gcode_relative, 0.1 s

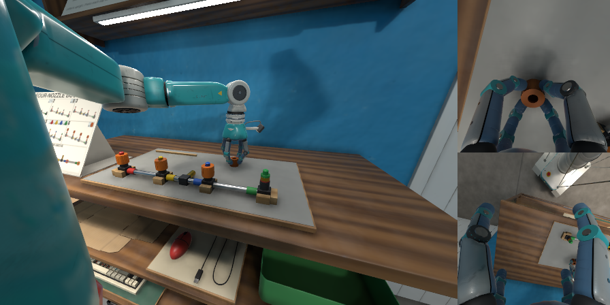R 418 -21 360, 0 0 -100, 0 100 0, 126, tips 0 -73 123, 72 0 123, 0 72 123, -72 0 123. L 490 415 40, 0 2 -100, 23 -97 -2, 27, tips 0 20 124, 21 0 123, 0 -21 123, -21 0 123. Base. Head 47 19. Camera 141 68 234, 64 69 -33, 73 -68 0

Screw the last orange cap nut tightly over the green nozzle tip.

T2 G91 G1 X0.0 Y0.0 Z0.0 A0.0 B0.0 C0.0 S21.2
T2 M100 (thumb) 0.0 -7.4 -2.5
T2 M100 (index) -7.1 0.0 -2.8
T2 M100 (middle) 0.0 8.9 -2.6
T2 M100 (ring) 1.6 0.0 -2.7
